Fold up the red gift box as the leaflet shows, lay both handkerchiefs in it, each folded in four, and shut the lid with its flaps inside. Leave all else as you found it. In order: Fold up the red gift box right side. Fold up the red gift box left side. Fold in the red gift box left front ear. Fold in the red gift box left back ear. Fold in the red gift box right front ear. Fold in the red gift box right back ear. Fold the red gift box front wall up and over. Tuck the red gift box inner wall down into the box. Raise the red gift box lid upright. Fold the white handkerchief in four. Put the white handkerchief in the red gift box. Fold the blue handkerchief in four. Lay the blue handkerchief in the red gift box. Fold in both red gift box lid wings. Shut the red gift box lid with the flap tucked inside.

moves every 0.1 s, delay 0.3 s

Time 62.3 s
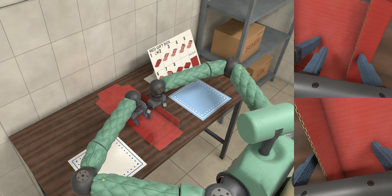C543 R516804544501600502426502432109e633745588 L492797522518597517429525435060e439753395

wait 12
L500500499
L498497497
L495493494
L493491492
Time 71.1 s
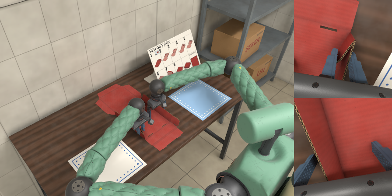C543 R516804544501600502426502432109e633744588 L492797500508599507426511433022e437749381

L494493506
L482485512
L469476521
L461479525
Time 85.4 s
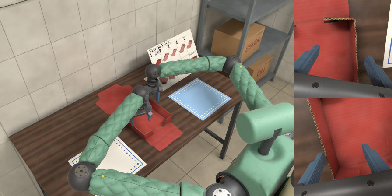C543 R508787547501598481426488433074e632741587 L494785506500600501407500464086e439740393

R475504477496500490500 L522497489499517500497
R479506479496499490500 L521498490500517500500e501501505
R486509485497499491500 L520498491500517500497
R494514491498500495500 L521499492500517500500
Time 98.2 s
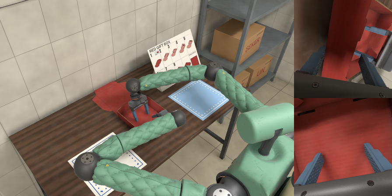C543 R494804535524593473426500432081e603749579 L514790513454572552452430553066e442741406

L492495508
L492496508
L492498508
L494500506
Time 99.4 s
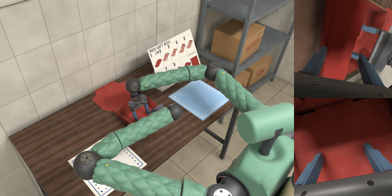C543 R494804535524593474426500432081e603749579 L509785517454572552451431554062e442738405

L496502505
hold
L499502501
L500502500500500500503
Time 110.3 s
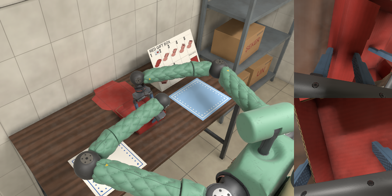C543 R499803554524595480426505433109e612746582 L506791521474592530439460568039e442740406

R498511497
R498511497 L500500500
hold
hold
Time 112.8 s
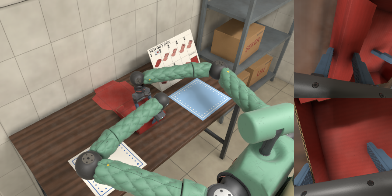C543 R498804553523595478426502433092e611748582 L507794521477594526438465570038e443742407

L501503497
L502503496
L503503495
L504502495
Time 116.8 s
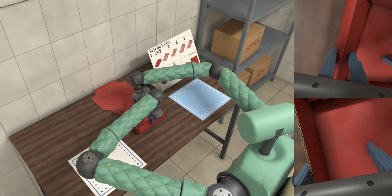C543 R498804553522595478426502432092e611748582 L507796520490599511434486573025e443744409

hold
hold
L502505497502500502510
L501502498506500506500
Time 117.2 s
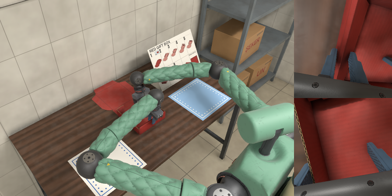C543 R498804553522595478426502432092e611748582 L508797520490599510434486573024e443744409

L500499499509501508500
L499496500509500508511
L499494500509500508500
L500494499509500508500
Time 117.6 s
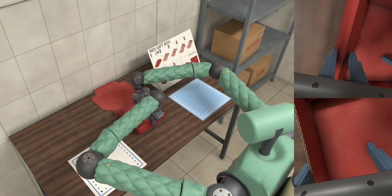C543 R498804553523595478426502432092e611748582 L508797520486598515434480573025e443744409

L500494499509500508500
L500495499508500507500
hold
L500498499502500502500
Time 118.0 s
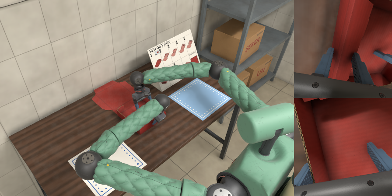C543 R498804553523595478426502432092e611748582 L507795520475593528438463569036e442742407

hold
hold
L500500500
L500500500499500499500
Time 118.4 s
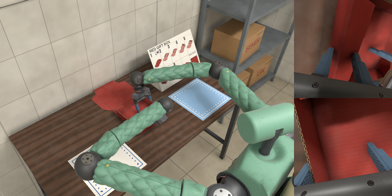C543 R498804553522595478426502432092e611748582 L507794520469589534441454566037e442741406

L500502500497500497500
L500504500495500495495
L500505500494500494500
L500505499494500494494e501502503
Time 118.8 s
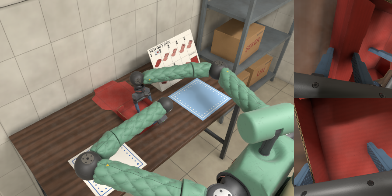C543 R498804553522595478426502432092e611748582 L507794520469589534441455566036e442741406

L501505499494500495500e500504503
L501505498494500495500e500506503
L501504498
hold
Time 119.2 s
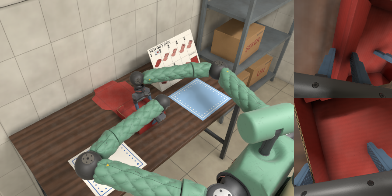C543 R498804553522595478426502432092e611748582 L507795520476594526437465570030e442742407

hold
hold
L500502499497500497496
L501504498494500495491
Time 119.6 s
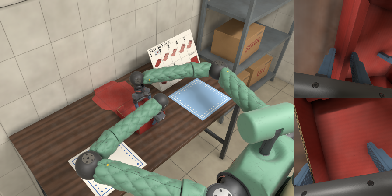C543 R498804553522595478426502432092e611748582 L508797520480595522436470571030e443743408

L501505498493500493500
L502505497493500493491
L502505497492500494500
L502505497493500494496
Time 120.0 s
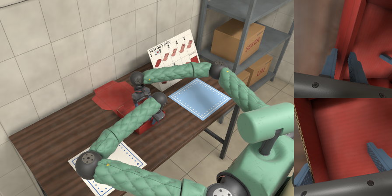C543 R498804553522595478426502432092e611748582 L508797520484597517435476572022e443743408

L502505497495500496500
hold
hold
hold
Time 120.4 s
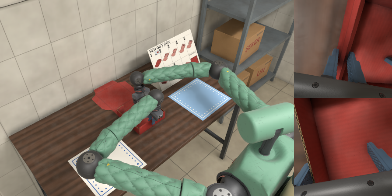C543 R498804553522595478426501432092e611748582 L508797520492599509434488574018e443745410

hold
hold
L501504498499500499496
L501503498499500499490
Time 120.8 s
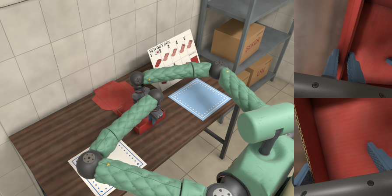C543 R498804553522595478426501432092e611748582 L508798519492599508434489574018e443745410

hold
hold
hold
L501502499500500500503
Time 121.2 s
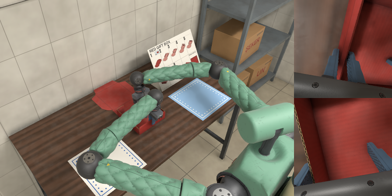C543 R498804553522595478426501432092e611748582 L508798519493599508434490574015e443745410

hold
hold
L501501498498500498495
L502501497496500496489
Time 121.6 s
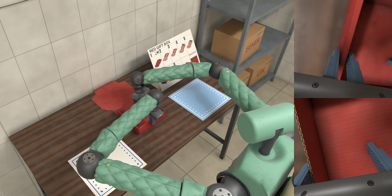C543 R498804553522595478426501433092e611748582 L508798519493600507433490574018e443745410

L502501497495500495500
L502501497494500495500
L502500497
hold
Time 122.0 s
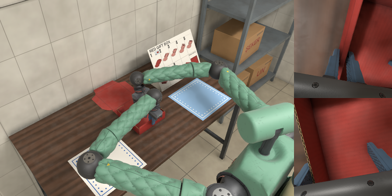C543 R498804553522595478426501432092e611748582 L508799519496600504433495574013e443746410

hold
hold
hold
hold
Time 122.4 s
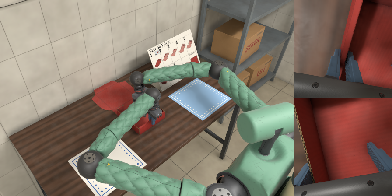C543 R498804553522595478426501432092e611748582 L508799519500600500433499574011e443747411

hold
hold
hold
L501499498500500500496
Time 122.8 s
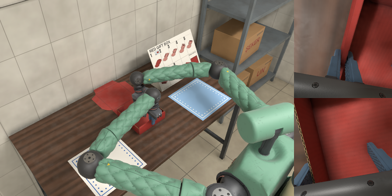C543 R498804553522595478426501432092e611748582 L508799519500600500433500574010e443747411

hold
L500499499499500499504
hold
L500499499500500500500
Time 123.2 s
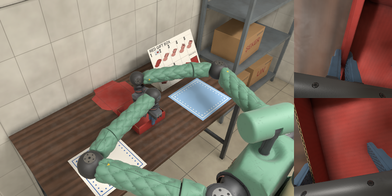C543 R498804553522595478426501432092e611748582 L509799519499600500433499574009e443747411

hold
hold
hold
hold
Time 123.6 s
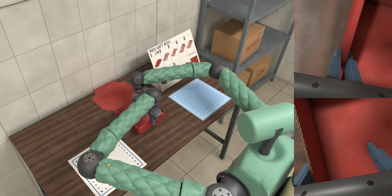C543 R498804553522595478426502433092e611748582 L509799519500600500433500574009e443747411

hold
hold
hold
R502502500503501497505
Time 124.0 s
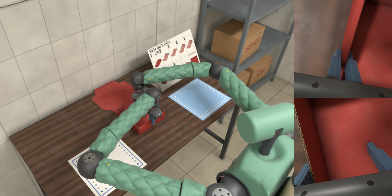C543 R498804553522595478426501433092e611748582 L509799519500600500433500574008e443747411

R502492501503501497507
R502475501e492484496
R502459500502501499495 L501499498e501499502
R503460498501501503500 Le500500501
R505471497500500506474
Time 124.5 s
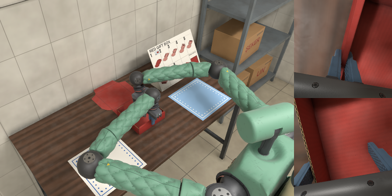C543 R498802553524595479426504433099e611747582 L508799519500600500433500574008e443747411

R509481493498500510500
R514488487497501514478
R520490482497501516500
R523491478497501517482
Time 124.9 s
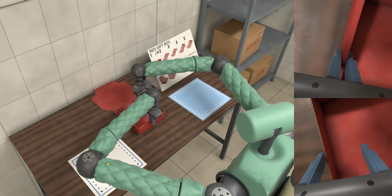C543 R499788553518596479426500433070e613739582 L508799518500600500433500574008e443745411

R523495476496501517500
R523497475494502517487
R525499473494502516500
R525499473494502515490
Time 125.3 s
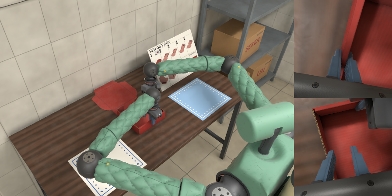C543 R507785545496597475427480435031e629741587 L509799519500600500433500574008e443746411

R523500474494503514500e538518503
R519503478494503513494e535518502 Le501504503
R512508485495502511500
R505512492497501509500
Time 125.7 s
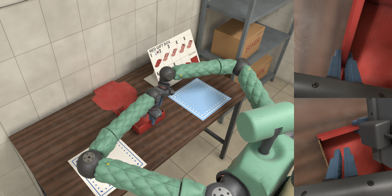C543 R517784535474591468432459439007e648749590 L509799519500600500433500574008e443746411

R501515496
R499509498
R499505499
R499505499500500500500
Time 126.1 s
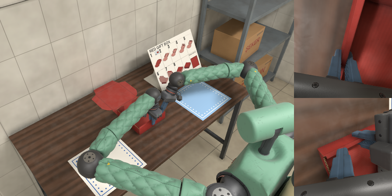C543 R521789530460584464437446444000e661755591 L509799519500600500433500574008e443746411

hold
hold
R500507499
R500509499
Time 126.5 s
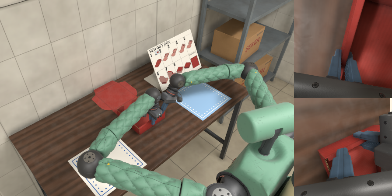C543 R521790530459584464438445444000e662757591 L509799519500600500433500574008e443746411

R500510499
R499511499
R499511499
hold
R499511499
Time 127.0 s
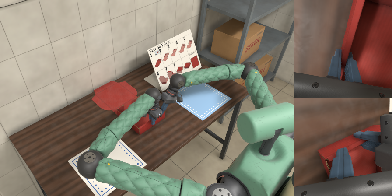C543 R521790530458583463438445444000e662757591 L509799519500600500433500574008e443746411

hold
hold
L500499499500500500510
L500498499500500500505
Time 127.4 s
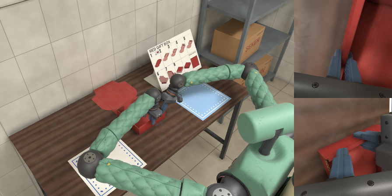C543 R521790530458583463438444444000e663757591 L509799519500600500433500574008e443746411

hold
hold
hold
L501499498
L501499498500500500510
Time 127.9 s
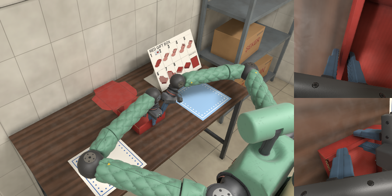C543 R521790530458583463438444444000e663758591 L508799519500600500433500574014e443746411

hold
hold
hold
hold
hold
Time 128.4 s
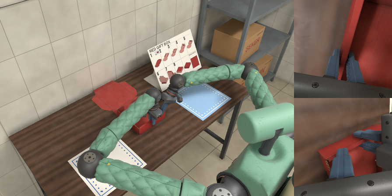C543 R521790530458583463438444444000e663758591 L509799519500600500433500574023e443746411

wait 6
L499499499
hold
hold
hold
R500502499
R500493501501500497520
R499484512505500493500
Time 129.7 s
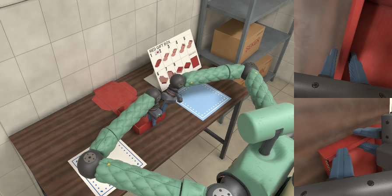C543 R521790530458583463438444444000e662758591 L508799519500600500433500574024e443746411

R498477524509500489540e479473500
R492477529512500487526
R486481526511500488500 L500499498500500500497
R488489516508500492500 L500499498500500500496
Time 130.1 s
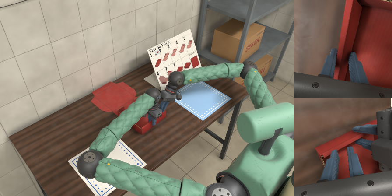C543 R521787534463587466435450442029e661755591 L508799519500600500433500574025e443746411

L500499499500500500509
L501499499
R501498500
hold
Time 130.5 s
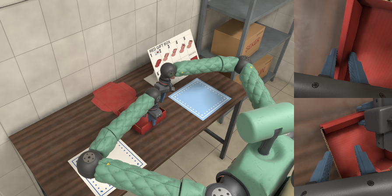C543 R517781543476595478430467437045e650744590 L508799519500600500433500574022e443746411

R500499499
hold
hold
hold
R501500497499500501497 L500499498500500500496
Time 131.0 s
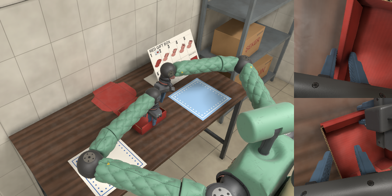C543 R517781543476595478430468437045e650744590 L508799519500600500433500574024e443746411

R502501495 L501500498500499500493
R502502493498499502494 L502500498
R503502492498499503490 L502499498500499500500
R503503492497499503500 L502499498500499500497
R504503491497500503494 L502499498500498499493
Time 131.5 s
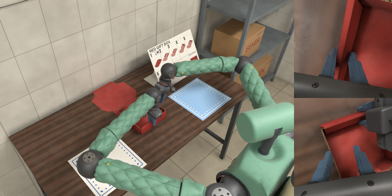C543 R517781542475594477430466437038e651745590 L509799518499600500432500574019e443746411

R504504491497500503500 L501499497
R504504491497499503494 L501499497500499500500
R504504490497499503500 L501501498
R503503490497499503494 L501502499
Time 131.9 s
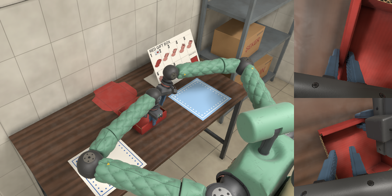C543 R519783539471592473432460438026e654748591 L509799518500600500431500572015e443746411

R503503491497499504500 L500504499
R504504491497499504495 L500505499
R503503494 L500504499
L500502499
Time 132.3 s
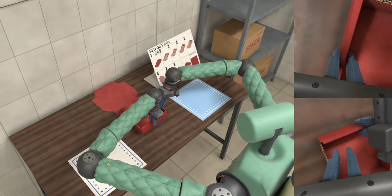C543 R520785536467589469435455439014e657751591 L509799518499600500430499572013e443746411

hold
L500499499
hold
hold
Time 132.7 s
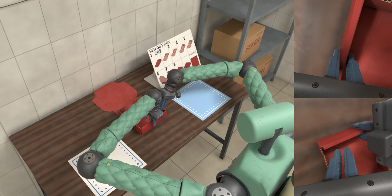C543 R521786534465587467437452440007e659753591 L510801518500600500430500572013e443747411

hold
L500498498
R500499499500500500503 L500498498500500500496
R501500497500500501503
R502501495499500502493 L500499498500500500494
R502501493498500502500 L500500498500500500495
R502502492498499502500 L501500497
R502503491498499503500
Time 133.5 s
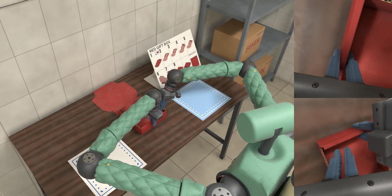C543 R521786534465587466437451440010e659753591 L510801518500600500430500572009e443747411

R503503492498499503500
R502501495498500502500 L500500499
R501499497
hold
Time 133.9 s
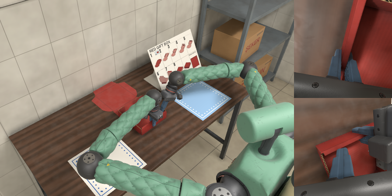C543 R522788531462585464439447441000e661756591 L510801517500600500430500572008e443747410

hold
hold
R500502499
R500505499 L500501499
R500505499 L500502499
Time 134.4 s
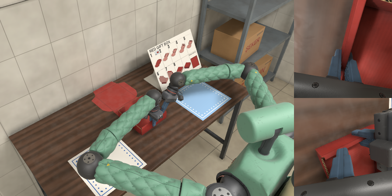C543 R523788530461584462440445442000e663757591 L510801517500600499430500572008e443747410

R500504498 L500503499
R500505498 L500504499
R500506498 L500505499
R500507498 L500506499
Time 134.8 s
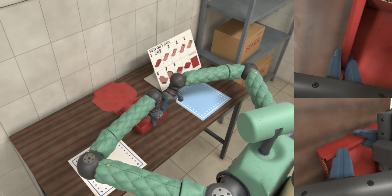C543 R523790530460584462440445442000e663758591 L510801517500600500430500572008e443747410

R500508498 L500507499
R500509498 L500508499
R499510498 L500509499
R499511498 L500510499
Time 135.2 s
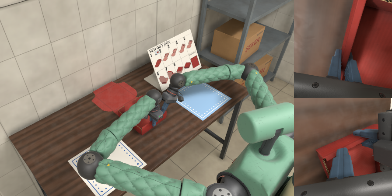C543 R523790530460583462441445442000e663758591 L510801517500600500430500572008e443747410

R500512498
R500512498 L500510499
hold
hold
